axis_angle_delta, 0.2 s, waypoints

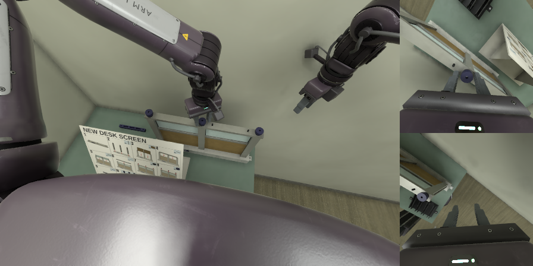R 508 -272 357, 0 0 -100, 65 -76 0, 38. L 431 61 290, 0 0 -100, -54 84 0, 38. Base. Camera 121 10 772, 47 9 -88, 19 -98 0

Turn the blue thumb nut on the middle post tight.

right position: 0.0 0.0 0.0; rotation: -0.77 -0.64 0.03 0.1
left position: 0.0 0.1 0.0; rotation: 0.00 0.00 1.00 28.5
base: 0.0 0.0 0.0
